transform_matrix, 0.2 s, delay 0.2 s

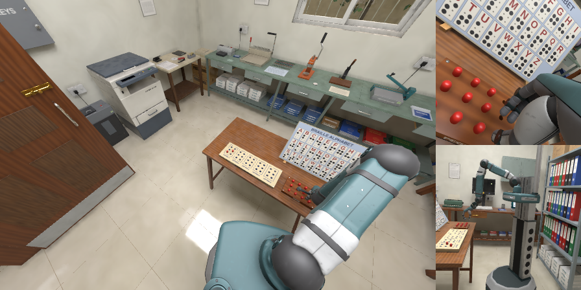R 441 -277 85, 0 0 -100, 79 -62 0, 23, tips 15 28 124, 21 66 126, 4 65 126. Base. Camera 14 189 962, 62 14 -77, 22 -98 0
matrix: 0.617 0.787 0.003 0.441 0.787 -0.617 0.002 -0.277 0.003 0.001 -1.000 0.085; gripper: 0.023; thumb: 0.015 0.028 0.124; index: 0.021 0.066 0.126; middle: 0.004 0.065 0.126
base: 0.000 0.000 0.000

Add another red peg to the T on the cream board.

matrix: 0.657 0.754 0.003 0.431 0.754 -0.657 0.003 -0.300 0.004 0.001 -1.000 0.077; gripper: 0.022; thumb: 0.015 0.028 0.125
base: 0.000 0.000 -0.001
